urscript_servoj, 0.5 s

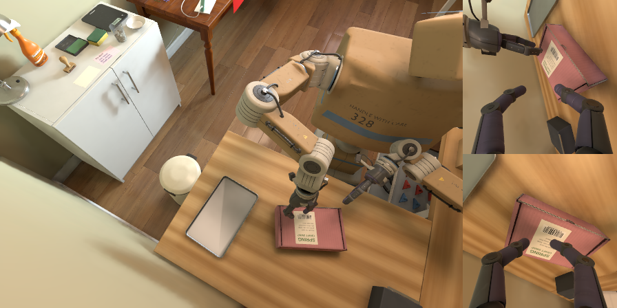R joints 113 28 -107 107 -67 5 42, 433 -165 884, 19 15 -97, -62 79 0, 34, tips 0 -26 146, 0 25 147. L joints 78 10 -108 136 16 -96 79, 353 -34 936, 77 -46 -43, -36 25 -90, 47, tips 0 33 146, 0 -31 146. Torso joints 418. Base. Camera 674 -319 1723, -40 -15 -90, -34 94 -1
servoj([1.9645, 0.4806, -1.8659, 1.8664, -1.1698, 0.0861, 0.7359]) # right
rq_move(187) # right
set_thumb([0.000, -0.026, 0.146]) # right
set_index([0.000, 0.025, 0.147]) # right
servoj([1.3689, 0.1679, -1.8870, 2.3712, 0.2840, -1.6780, 1.3761]) # left
rq_move(160) # left
set_thumb([0.000, 0.033, 0.146]) # left
set_index([0.000, -0.031, 0.146]) # left
set_torso([0.418])
set_base([0.000, 0.000, 0.0000])

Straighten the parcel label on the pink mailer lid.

servoj([2.0801, 0.6600, -1.9548, 1.6450, -1.2097, 0.2716, 0.3480]) # right
rq_move(151) # right
set_thumb([0.000, -0.035, 0.146]) # right
set_index([0.000, 0.034, 0.147]) # right
servoj([1.3723, 0.1873, -1.8782, 2.3953, 0.2868, -1.6874, 1.3646]) # left
rq_move(148) # left
set_thumb([0.000, 0.035, 0.146]) # left
set_index([0.000, -0.035, 0.146]) # left
set_torso([0.416])
set_base([0.000, 0.000, 0.0001])
